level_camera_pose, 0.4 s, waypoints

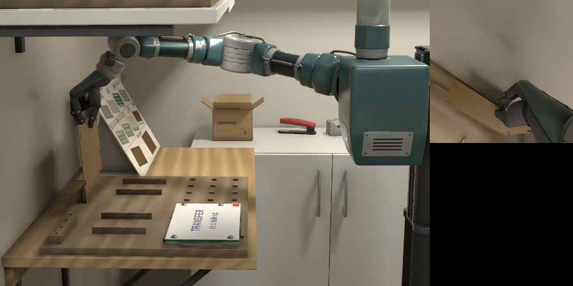R -331 362 1802, 3 100 0, -100 3 4, 0, tips 16 39 124, 25 50 126, 6 51 125, -10 41 57, -22 41 52. Base. Camera 571, 0 23 97, 100 1 0
R417591701503600500400503504000t500500500i500500500m500500500r500500500l500500500 B500500500

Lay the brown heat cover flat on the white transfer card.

R428591694534594499406534504000t503522491i496489495m499491495r499501499l500501499
